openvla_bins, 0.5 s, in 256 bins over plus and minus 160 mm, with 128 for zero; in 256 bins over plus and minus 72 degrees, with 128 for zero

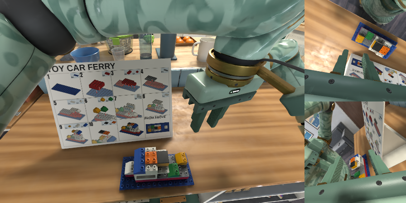R 177 -68 351, -95 32 -3, -10 -21 97, 60. L 114 48 266, 0 74 67, -96 20 -22, 32. Base. Head 10 42. Camera 434, 0 -74 -67

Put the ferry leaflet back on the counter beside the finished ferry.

128 128 127 128 128 128 138 128 128 128 128 128 128 75 128 128 128 128 128
